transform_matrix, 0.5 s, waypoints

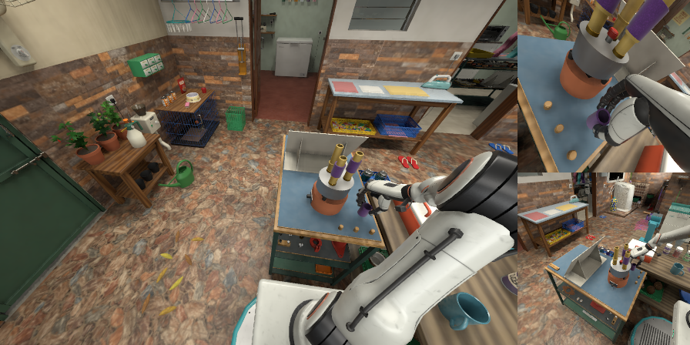R 544 -281 102, 0 0 -100, 88 48 0, 34, tips 21 37 176, 34 92 178, 9 93 178, -14 58 82, -31 59 74. Base. Camera 22 165 790, 70 9 -71, 13 -99 0
matrix: -0.478 0.878 -0.003 0.544 0.878 0.478 -0.002 -0.281 0.000 -0.004 -1.000 0.102; gripper: 0.034; thumb: 0.021 0.037 0.176; index: 0.034 0.092 0.178; middle: 0.009 0.093 0.178; ring: -0.014 0.058 0.082; little: -0.031 0.059 0.074
base: 0.000 0.000 0.000

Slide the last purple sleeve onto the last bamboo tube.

matrix: -0.474 0.880 -0.002 0.546 0.880 0.474 -0.001 -0.280 0.000 -0.003 -1.000 0.220; gripper: 0.020; thumb: 0.023 0.050 0.173; index: 0.033 0.086 0.176; middle: 0.009 0.087 0.176; ring: -0.014 0.060 0.080; little: -0.030 0.059 0.073
base: 0.000 0.000 0.001
